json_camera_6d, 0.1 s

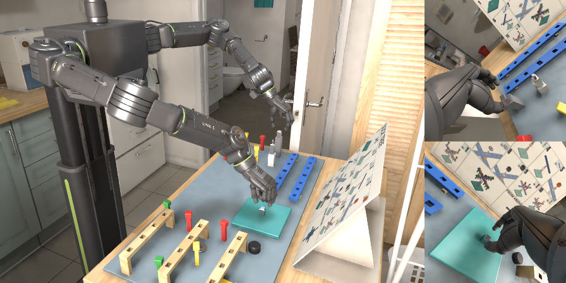R 146 171 962, 1 91 42, 90 18 -41, 16, tips 13 19 105, 13 59 106, 5 36 62, -8 33 56, -18 33 50. L 258 -59 1279, 1 90 43, -89 -18 41, 36, tips 13 -15 104, 20 -64 105, 5 -63 105, -8 -34 56, -18 -33 50. Base. Camera 1476, -2 -90 -43
{"right": {"position": [0.146, 0.171, 0.962], "rotation": [0.442, -0.387, 0.809, 0.897, 0.176, -0.406], "gripper": 0.016, "thumb": [0.013, 0.019, 0.105], "index": [0.013, 0.059, 0.106], "middle": [0.005, 0.036, 0.062], "ring": [-0.008, 0.033, 0.056], "little": [-0.018, 0.033, 0.050]}, "left": {"position": [0.258, -0.059, 1.279], "rotation": [-0.452, 0.384, -0.805, -0.892, -0.183, 0.414], "gripper": 0.036, "thumb": [0.013, -0.015, 0.104], "index": [0.020, -0.064, 0.105], "middle": [0.005, -0.063, 0.105], "ring": [-0.008, -0.034, 0.056], "little": [-0.018, -0.033, 0.050]}, "base": [0.000, 0.000, 0.000]}

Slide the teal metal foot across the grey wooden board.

{"right": {"position": [0.145, 0.171, 0.961], "rotation": [0.442, -0.388, 0.809, 0.897, 0.176, -0.406], "gripper": 0.016, "thumb": [0.013, 0.019, 0.105], "index": [0.012, 0.060, 0.106], "middle": [0.005, 0.037, 0.062], "ring": [-0.008, 0.034, 0.055], "little": [-0.018, 0.033, 0.049]}, "left": {"position": [0.258, -0.058, 1.281], "rotation": [-0.451, 0.386, -0.805, -0.892, -0.180, 0.413], "gripper": 0.036, "thumb": [0.013, -0.015, 0.105], "index": [0.020, -0.064, 0.105], "middle": [0.005, -0.063, 0.105], "ring": [-0.008, -0.034, 0.056], "little": [-0.018, -0.033, 0.050]}, "base": [0.000, 0.000, 0.000]}
